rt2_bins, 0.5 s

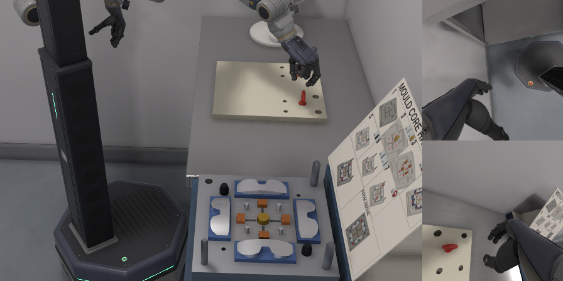R 446 -452 159, -1 0 -100, 44 -90 -1, 32, tips 15 23 124, 24 70 125, 6 70 125, -10 40 66, -21 39 60. L 116 258 63, -67 14 -73, -75 -9 66, 96, tips 15 12 123, 21 -106 124, 4 -106 125, -13 -107 122, -28 -104 102. Base. Camera -598 -1546 1087, 43 66 -62, 84 -54 1

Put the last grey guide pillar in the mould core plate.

0 201 192 128 128 127 190 170 128 128 128 128 128 128 128 128 128 128 128 128 128 128 128 128 128 128 128 128 128 0 128 128 128 128 128 128 128 128 128 128 128 128 128 128 128 128 128 128
